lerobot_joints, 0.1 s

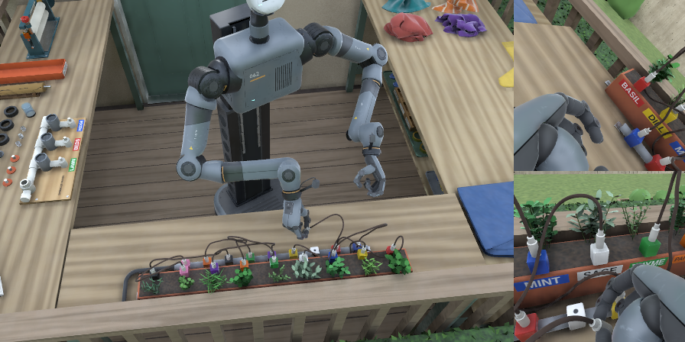R joints 22 36 -48 113 4 -88 127, 569 -119 84, 33 39 -86, 53 -83 -17, 0, tips 14 36 106, 25 56 109, 6 45 63, -13 42 57. L joints 9 63 -45 118 12 -23 137, 546 131 105, 26 -88 -39, -83 -41 37, 14, tips 17 -25 107, 26 -67 109, 6 -44 75, -13 -40 66. Torso joints 735. Base. Camera 1157 -604 1412, -54 28 -80, 49 87 -3
{"right_j1.pos": 22.4, "right_j2.pos": 36.1, "right_j3.pos": -47.8, "right_j4.pos": 113.2, "right_j5.pos": 4.2, "right_j6.pos": -87.9, "right_j7.pos": 126.9, "right_grip.pos": 0, "right_thumb_x.pos": 14.5, "right_thumb_y.pos": 36.1, "right_thumb_z.pos": 106.1, "right_index_x.pos": 24.7, "right_index_y.pos": 55.9, "right_index_z.pos": 109.0, "right_middle_x.pos": 5.6, "right_middle_y.pos": 44.9, "right_middle_z.pos": 63.2, "right_ring_x.pos": -13.5, "right_ring_y.pos": 42.0, "right_ring_z.pos": 57.0, "left_j1.pos": 8.6, "left_j2.pos": 62.7, "left_j3.pos": -44.9, "left_j4.pos": 118.2, "left_j5.pos": 12.0, "left_j6.pos": -23.5, "left_j7.pos": 137.0, "left_grip.pos": 14, "left_thumb_x.pos": 17.0, "left_thumb_y.pos": -25.0, "left_thumb_z.pos": 107.3, "left_index_x.pos": 25.8, "left_index_y.pos": -67.3, "left_index_z.pos": 108.9, "left_middle_x.pos": 5.6, "left_middle_y.pos": -43.6, "left_middle_z.pos": 75.1, "left_ring_x.pos": -13.1, "left_ring_y.pos": -40.3, "left_ring_z.pos": 66.3, "t1.pos": 734.5, "forward.pos": 0.0, "left.pos": 0.0, "turn_left.pos": 0.0}

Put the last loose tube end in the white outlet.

{"right_j1.pos": 20.8, "right_j2.pos": 33.2, "right_j3.pos": -49.1, "right_j4.pos": 110.6, "right_j5.pos": -3.9, "right_j6.pos": -87.1, "right_j7.pos": 135.2, "right_grip.pos": 0, "right_thumb_x.pos": 20.8, "right_thumb_y.pos": 52.3, "right_thumb_z.pos": 98.2, "right_index_x.pos": 23.7, "right_index_y.pos": 37.9, "right_index_z.pos": 95.0, "right_middle_x.pos": 5.6, "right_middle_y.pos": 45.0, "right_middle_z.pos": 63.1, "right_ring_x.pos": -13.5, "right_ring_y.pos": 43.0, "right_ring_z.pos": 56.0, "left_j1.pos": 8.7, "left_j2.pos": 62.7, "left_j3.pos": -44.9, "left_j4.pos": 118.1, "left_j5.pos": 12.0, "left_j6.pos": -23.5, "left_j7.pos": 137.0, "left_grip.pos": 15, "left_thumb_x.pos": 17.1, "left_thumb_y.pos": -24.3, "left_thumb_z.pos": 107.8, "left_index_x.pos": 25.8, "left_index_y.pos": -67.6, "left_index_z.pos": 108.7, "left_middle_x.pos": 5.6, "left_middle_y.pos": -43.7, "left_middle_z.pos": 74.3, "left_ring_x.pos": -13.2, "left_ring_y.pos": -40.3, "left_ring_z.pos": 66.4, "t1.pos": 734.6, "forward.pos": 0.0, "left.pos": 0.0, "turn_left.pos": 0.0}
